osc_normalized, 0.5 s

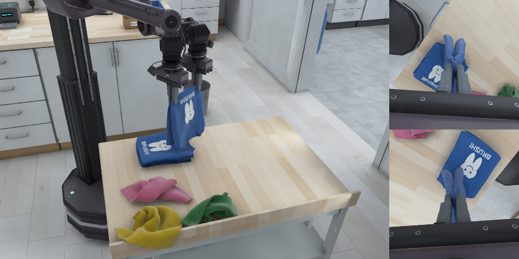R 603 -65 1067, 1 1 -100, -100 -2 -1, 7. L 600 73 1067, 0 0 -100, 100 2 0, 7. Base. Camera 1379 -891 1713, -52 64 -56, 77 64 2

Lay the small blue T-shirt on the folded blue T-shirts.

[0.000, 0.000, 0.000, 0.000, 0.000, 0.000, 0.89, 0.000, 0.000, 0.000, 0.000, 0.000, 0.000, 0.89, -0.187, -0.470, 0.144]
